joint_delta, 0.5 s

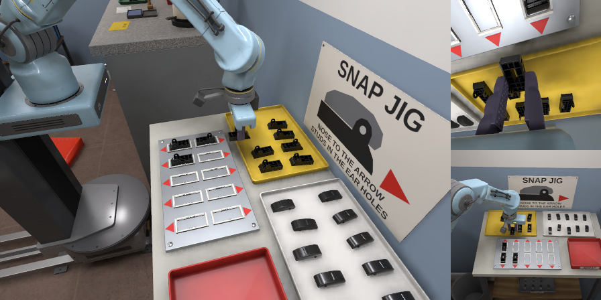R joints 32 53 -2 80 -13 55 -46, 570 -336 61, 0 0 -100, 6 100 0, 21. Torso joints 517. Camera 431 -810 442, 16 72 -68, 97 -23 -2

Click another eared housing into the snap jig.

R570461517632514394447479
